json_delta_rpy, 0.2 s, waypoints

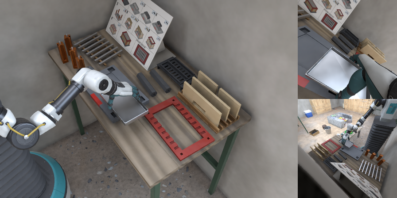R 500 -436 87, 0 0 -100, 97 -24 0, 96, tips 16 -16 121, 21 113 120, 4 112 123, -12 111 120, -28 103 103. Base. Camera -78 -1058 1071, 51 41 -76, 64 -77 0

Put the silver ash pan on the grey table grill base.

{"arm": {"position": {"x": 25.9, "y": 47.2, "z": 0.0}, "rotation": {"roll": -0.1, "pitch": -0.5, "yaw": -0.5}, "thumb": {"thumb_x": -4.9, "thumb_y": 25.0, "thumb_z": 2.9}, "index": {"index_x": -0.5, "index_y": -22.0, "index_z": 6.0}, "middle": {"middle_x": 0.7, "middle_y": -13.8, "middle_z": 2.0}, "ring": {"ring_x": 0.7, "ring_y": -8.5, "ring_z": 2.5}, "little": {"little_x": 0.0, "little_y": 0.9, "little_z": -0.8}}}
